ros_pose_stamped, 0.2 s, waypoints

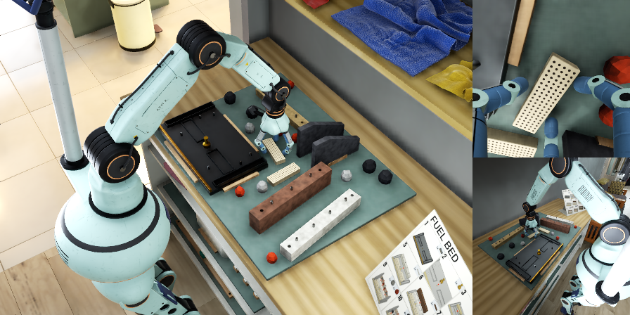R 523 8 33, 0 0 -100, 99 -17 0, 61, tips 0 -38 147, 34 19 147, -33 19 147. Base. Camera -273 -1142 1436, 34 61 -72, 85 -53 -5
pose: {position: {x: 0.5230, y: 0.0083, z: 0.0327}, orientation: {x: 0.763, y: 0.646, z: -0.001, w: 0.001}}
gripper: {position: 0.0609}
thumb: {thumb_x: 0.0000, thumb_y: -0.0385, thumb_z: 0.1469}
index: {index_x: 0.0336, index_y: 0.0186, index_z: 0.1467}
middle: {middle_x: -0.0334, middle_y: 0.0194, middle_z: 0.1468}
base: {forward: 0.0000, left: 0.0000, turn_left: 0.000}

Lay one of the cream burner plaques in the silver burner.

pose: {position: {x: 0.5229, y: 0.0083, z: 0.0330}, orientation: {x: 0.763, y: 0.646, z: -0.001, w: 0.001}}
gripper: {position: 0.0481}
thumb: {thumb_x: 0.0000, thumb_y: -0.0285, thumb_z: 0.1469}
index: {index_x: 0.0251, index_y: 0.0151, index_z: 0.1467}
middle: {middle_x: -0.0254, middle_y: 0.0149, middle_z: 0.1468}
base: {forward: 0.0001, left: 0.0000, turn_left: 0.000}
